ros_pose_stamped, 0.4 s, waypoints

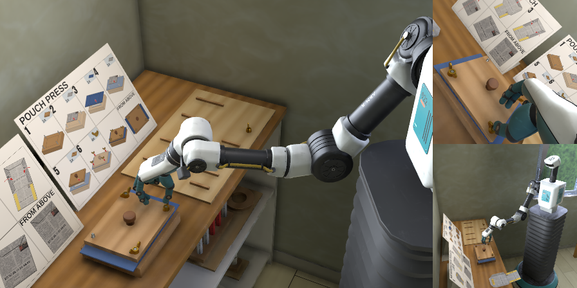R 602 -246 889, 1 -1 -100, 99 -13 1, 32, tips 15 23 124, 24 70 125, 6 70 125, -10 40 66, -21 39 59. Base. Camera 510 906 2001, -4 -77 -63, -100 7 -1
pose: {position: {x: 0.6016, y: -0.2457, z: 0.8885}, orientation: {x: 0.753, y: 0.658, z: 0.002, w: 0.006}}
gripper: {position: 0.0321}
thumb: {thumb_x: 0.0154, thumb_y: 0.0229, thumb_z: 0.1243}
index: {index_x: 0.0237, index_y: 0.0702, index_z: 0.1251}
middle: {middle_x: 0.0061, middle_y: 0.0698, middle_z: 0.1252}
ring: {ring_x: -0.0098, ring_y: 0.0400, ring_z: 0.0659}
little: {little_x: -0.0215, little_y: 0.0389, little_z: 0.0594}
base: {forward: 0.0000, left: 0.0000, turn_left: 0.000}

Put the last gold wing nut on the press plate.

pose: {position: {x: 0.5607, y: -0.3150, z: 0.9124}, orientation: {x: 0.725, y: 0.687, z: 0.009, w: 0.055}}
gripper: {position: 0.0260}
thumb: {thumb_x: 0.0154, thumb_y: 0.0250, thumb_z: 0.1240}
index: {index_x: 0.0239, index_y: 0.0679, index_z: 0.1254}
middle: {middle_x: 0.0061, middle_y: 0.0688, middle_z: 0.1254}
little: {little_x: -0.0213, little_y: 0.0391, little_z: 0.0596}
base: {forward: -0.0001, left: 0.0000, turn_left: 0.000}
